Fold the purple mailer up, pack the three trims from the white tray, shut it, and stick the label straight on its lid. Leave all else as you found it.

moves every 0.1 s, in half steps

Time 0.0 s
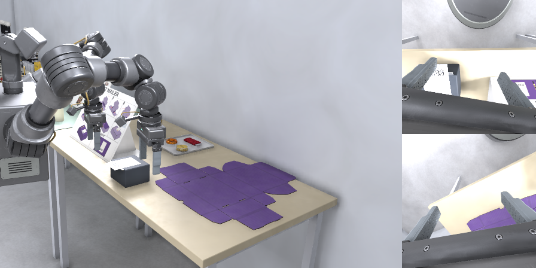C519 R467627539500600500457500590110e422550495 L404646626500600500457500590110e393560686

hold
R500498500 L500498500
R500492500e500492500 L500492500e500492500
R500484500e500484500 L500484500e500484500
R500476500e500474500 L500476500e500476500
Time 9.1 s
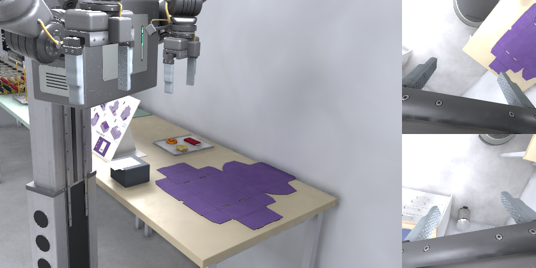C519 R463543412500600500542500591110e400465419 L490561516500600500543500590110e529476562

B531500500
B523500500
B514500500
B505500501
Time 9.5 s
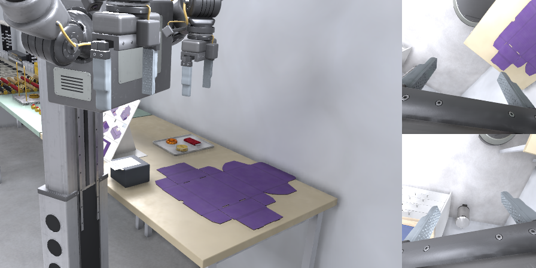C519 R472542408500600500542500591110e409465415 L500561511500600500543500590110e538476558

B500500506
B499500514
B500500524
R506500503 B500500532
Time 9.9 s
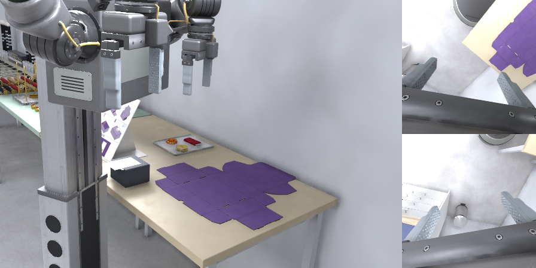C519 R476542410500600500539500592110e414465414 L500561514500600500539500592110e538476562

B500500541
B500500549
B500500555
R498498504 L498498504 B500500561
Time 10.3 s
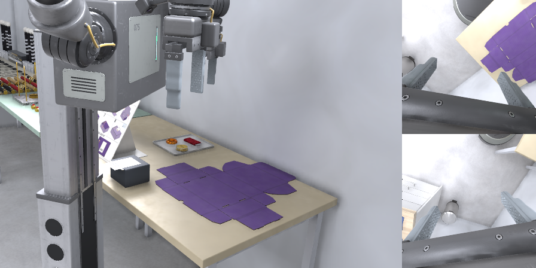C519 R497543417500600500525500597110e434465413 L505561524500600500526500597110e535476577

B500500567
B500500573
R504500502 B500500575
B500500580
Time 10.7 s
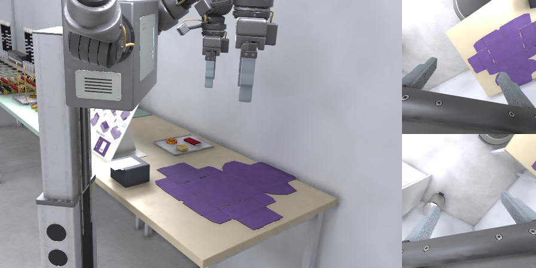C519 R523542435500600500504500600110e463465417 L509561541500600500505500600110e527476599

B500500582
B500500582
B500500582
B500500582
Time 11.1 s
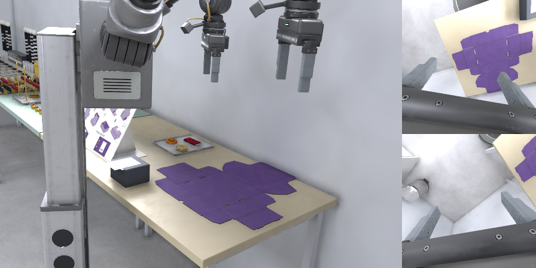C519 R549542462500600500480500598110e495465430 L509561561500600500480500598110e512476621

L498500500 B500500580
B500500578
B500500574
B500500568
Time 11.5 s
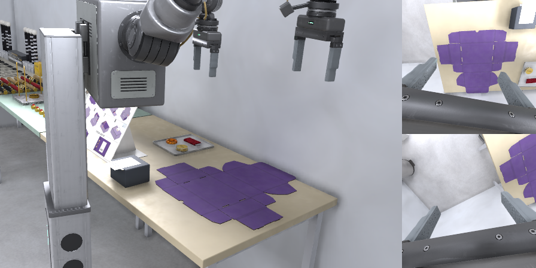C519 R567542492500600500457500590110e521465448 L504561579500600500458500591110e494476638

B500500563
B500500557
B500500550
R498500498 B500500542
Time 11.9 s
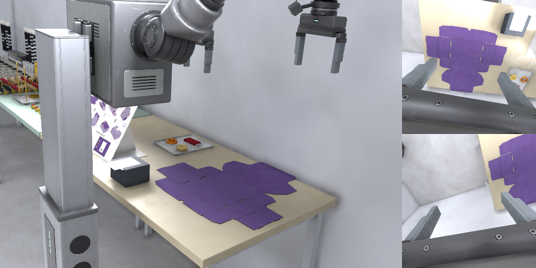C519 R575542517500600500442500582110e538465466 L498561591500600500443500582110e477476648

B500500535
R499500496 B500500527
B500500518
R499498496 L501500496 B500500508
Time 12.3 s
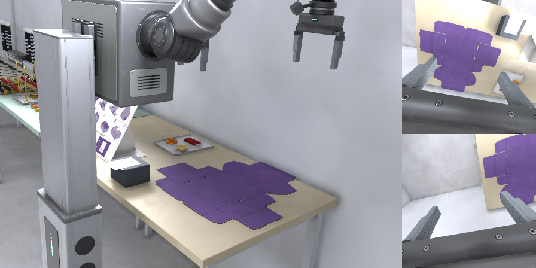C519 R577542529500600500436500576110e544465475 L494561597500600500436500577110e469476652

L501500496
hold
hold
hold
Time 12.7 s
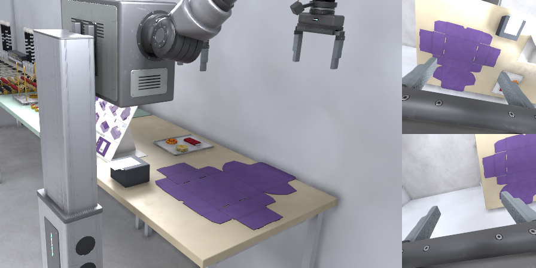C519 R577542528500600500435500576110e544465475 L494561597500600500436500576110e469476652

hold
hold
hold
hold
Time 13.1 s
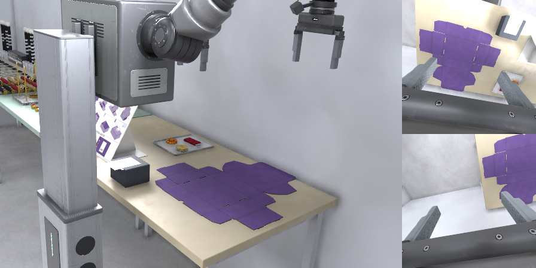C519 R577542529500600500435500576110e544465475 L494561597500600500436500577110e469476652

hold
hold
hold
E509510
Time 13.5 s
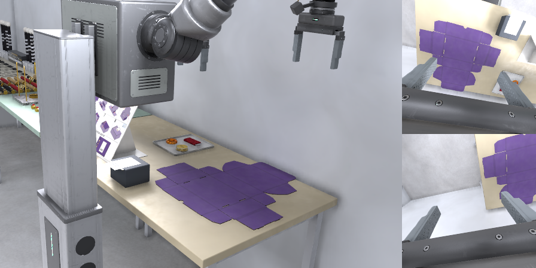C519 R577542529500600500435500576110e544465475 L494561597500600500436500577110e469476652

E531534
E557561
E572578
E567572
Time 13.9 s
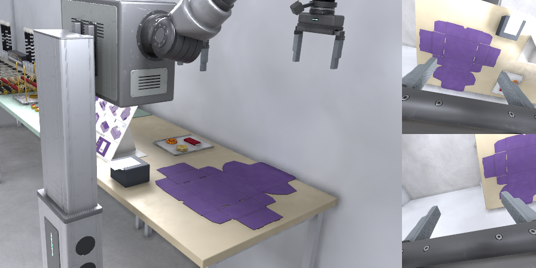C519 R577542529500600500435500576110e544465475 L494561597500600500436500577110e469476652

E545548
hold
hold
hold
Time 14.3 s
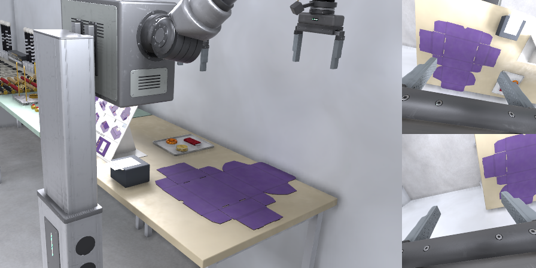C519 R577542529500600500435500576110e544465475 L494561597500600500436500577110e469476652

hold
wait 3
R500502500
R500504497503498502500
R502510494508494503500
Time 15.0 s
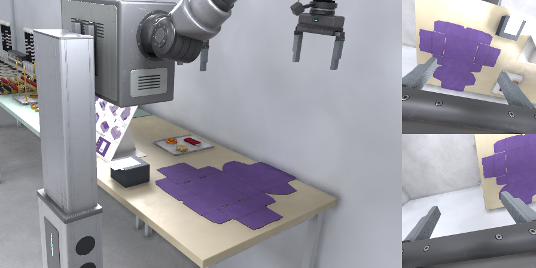C519 R577543528499600501435498576110e545465474 L494561597500600500436500577110e469476652

R503514492512492504500e501520468
R503520490515490506500e500526463
R503526490520486507500e502534454
R502534491524482508500e505548446
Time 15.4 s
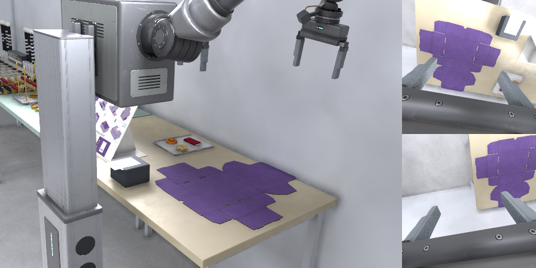C519 R578547527494599513429487569110e545471467 L494561597500600500436500577110e469476652

R501540496528480506500e506556442
R497544500532478507500e505568439
R494550508537474507500e506578438
R491554516542470506500e510592440
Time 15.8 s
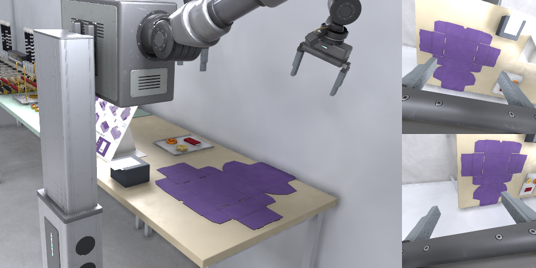C519 R577557527486593534420469551110e546484455 L494561597500600500436500577110e469476652

R487558528546468504500e512604444
R482558541552466501500e511614451
R476558557556464499500e516626462
R474558565556466494500e516630475
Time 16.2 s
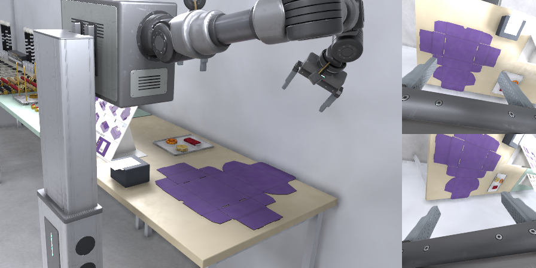C519 R573568536474576560412456517110e549506445 L494561597500600500436500577110e469476652

R480568567553470492500e519640487
R492584564544478490500
R498600563533484489500e525634521
R495608568524484488500e527616537
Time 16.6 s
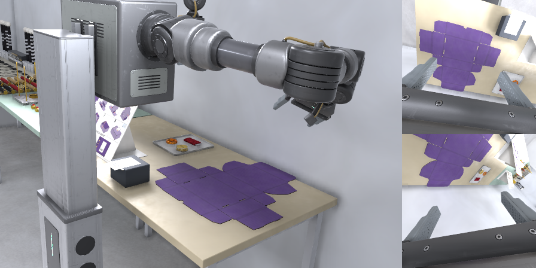C519 R571586548468558574408461491110e553533445 L494561597500600500436500577110e469476652

R484608583518480486500e534608558
R468606593515474483500e540598574
R456606600510470480500e542588588
R454608593502468477500e543570596
